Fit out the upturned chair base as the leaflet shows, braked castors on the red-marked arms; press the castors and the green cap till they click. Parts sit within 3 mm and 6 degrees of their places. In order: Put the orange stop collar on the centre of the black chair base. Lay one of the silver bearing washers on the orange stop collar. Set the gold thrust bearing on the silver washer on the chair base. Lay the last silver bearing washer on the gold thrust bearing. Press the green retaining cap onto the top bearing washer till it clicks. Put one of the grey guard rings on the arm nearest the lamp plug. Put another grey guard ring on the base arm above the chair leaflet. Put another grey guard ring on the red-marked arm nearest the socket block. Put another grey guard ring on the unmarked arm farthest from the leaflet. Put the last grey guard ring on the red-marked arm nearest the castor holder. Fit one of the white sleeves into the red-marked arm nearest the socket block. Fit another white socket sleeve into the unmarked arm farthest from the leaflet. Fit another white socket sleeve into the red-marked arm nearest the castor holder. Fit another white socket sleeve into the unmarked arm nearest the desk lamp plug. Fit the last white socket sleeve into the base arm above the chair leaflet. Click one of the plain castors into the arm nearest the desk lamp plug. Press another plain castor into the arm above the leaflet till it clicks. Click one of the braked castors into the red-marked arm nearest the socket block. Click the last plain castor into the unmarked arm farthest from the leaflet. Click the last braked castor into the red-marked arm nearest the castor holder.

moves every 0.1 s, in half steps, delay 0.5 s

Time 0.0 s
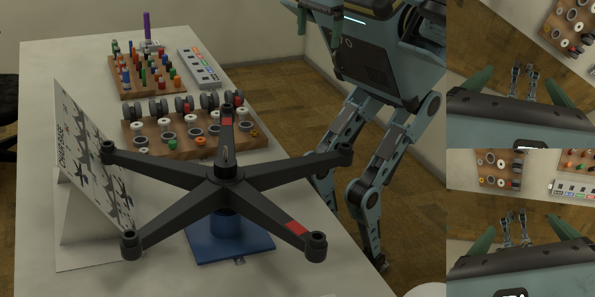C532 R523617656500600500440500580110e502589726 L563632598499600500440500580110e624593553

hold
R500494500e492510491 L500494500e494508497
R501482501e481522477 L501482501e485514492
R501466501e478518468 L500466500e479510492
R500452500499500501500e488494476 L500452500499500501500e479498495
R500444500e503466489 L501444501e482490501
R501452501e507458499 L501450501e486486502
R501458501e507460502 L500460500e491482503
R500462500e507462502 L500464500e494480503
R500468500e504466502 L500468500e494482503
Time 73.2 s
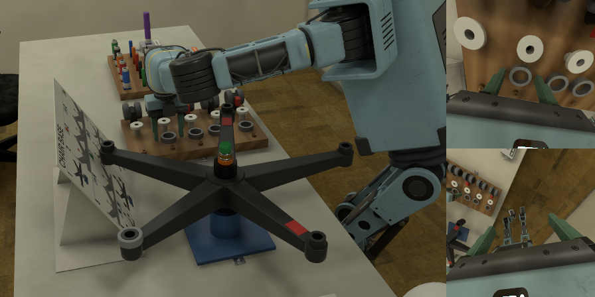C532 R545594672500600500552500586110e598574716 L461702595500600500596500529061e486626525

hold
hold
hold
L500484500500500500493
L499466496500500500504e497478491
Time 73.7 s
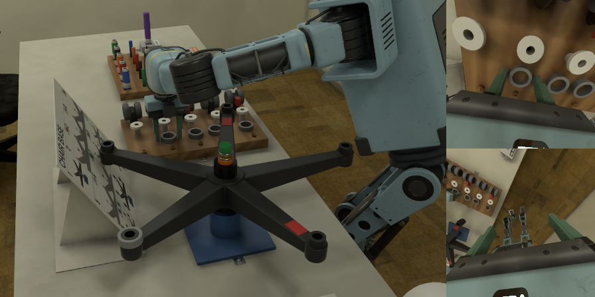C532 R545594672500600500552500586110e598574716 L461703595500600500596500529044e486626525

L487452471e501468469
L476444445
L471438428
L467432421
L466430420
L466432420
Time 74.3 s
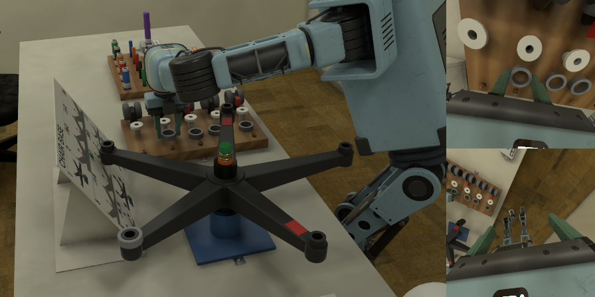C532 R545594672500600500552500586110e598574716 L461698594500600500596500529044e486622522

L466436417500500500500
L465438415501500501500e526470446
L463442414503500500500
L462448412504500502500
L459456410506500503500
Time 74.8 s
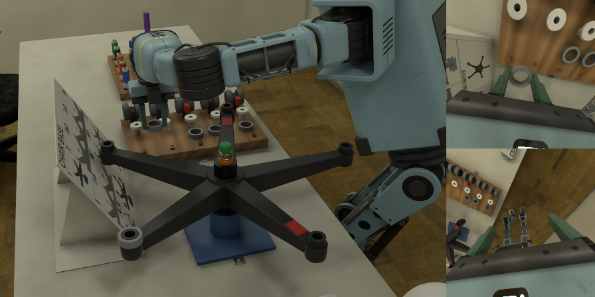C532 R545594672500600500552500586110e598574716 L452680573500600500596500529044e490614505

L462466407508500503500
L462478410511498503500
L463490417511498503500
L472498438508500503500
L481500463506500503500
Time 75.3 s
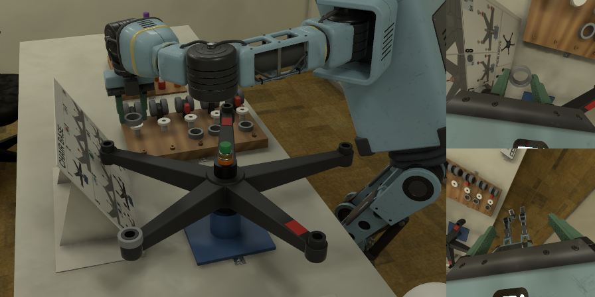C532 R545594672500600500552500586110e598575716 L443664550499600503596500529044e498609491

L492502483
L496502493
hold
L500500500
hold
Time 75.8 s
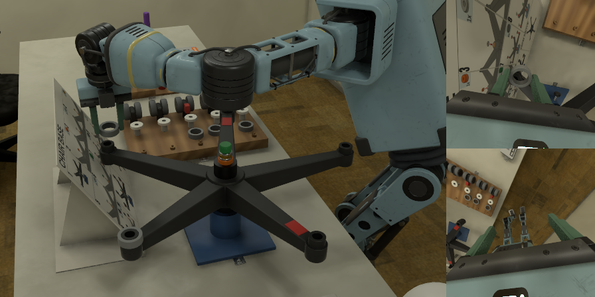C532 R545594672500600500552500586110e598575716 L434660528496599513596500530044e503609484

hold
hold
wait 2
L505506490
L508512482
L506512483
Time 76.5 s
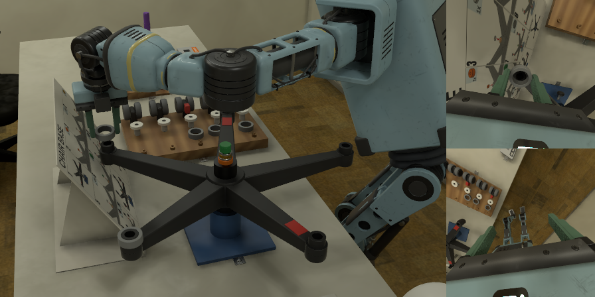C532 R545594672500600500552500586110e598575716 L433660527496599513595500530044e503609484

L503510492
L501510499
L500508500
L499506501
L498504504
L500506503
